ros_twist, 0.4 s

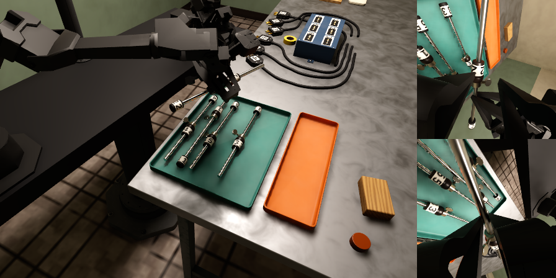R 434 -40 168, -24 48 -84, -88 26 40, 9. L 426 37 208, 71 -32 -62, 55 -30 78, 35. Camera 754 -538 587, -39 58 -72, 82 57 2

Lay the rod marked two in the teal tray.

right_twist: {linear: {x: 0.084, y: -0.001, z: -0.166}, angular: {x: -0.11, y: -0.73, z: 0.71}}
right_gripper: {position: 0.000}
left_twist: {linear: {x: -0.072, y: 0.106, z: 0.041}, angular: {x: 0.02, y: -0.01, z: -0.03}}
left_gripper: {position: 0.066}
